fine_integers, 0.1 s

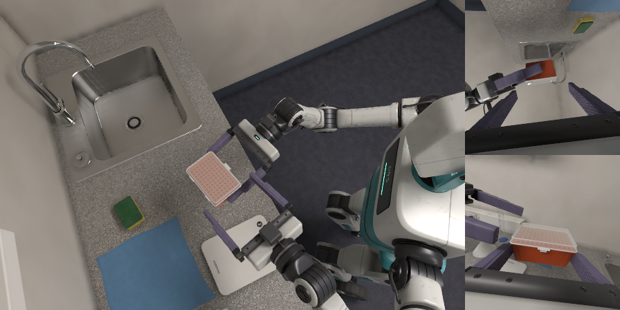R 574 170 241, 50 83 -25, 86 -52 -1, 120. L 510 217 301, 83 -50 -22, 52 86 0, 128. Camera 392 410 1003, 20 -38 -90, -94 -33 -7
57409,17043,24148,-18291,-10250,-14086,12015,51010,21683,30087,4825,17471,-3896,12800

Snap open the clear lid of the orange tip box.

57343,17056,24209,-18232,-10279,-14116,11523,51524,21247,29824,4802,17457,-3906,12800
